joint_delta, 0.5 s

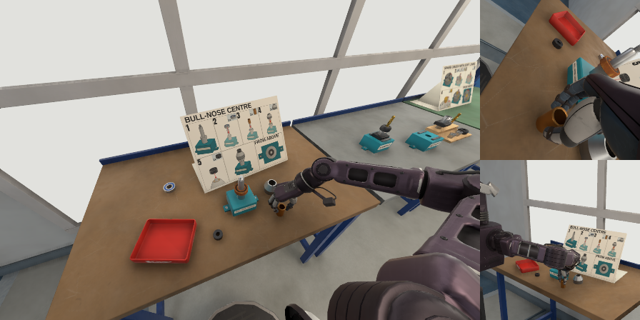R joints 101 87 -122 118 112 -46 -55, 354 -269 36, 0 0 -100, 34 94 0, 25, tips 13 19 105, 21 56 106, 6 57 105, -9 35 47, -18 35 43. Torso joints 619. Base. Camera 128 -33 527, 69 -26 -67, -36 -93 0

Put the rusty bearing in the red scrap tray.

R569527602534523362585534t500485500i499519500m500518500r500499505l501497506 B500500500
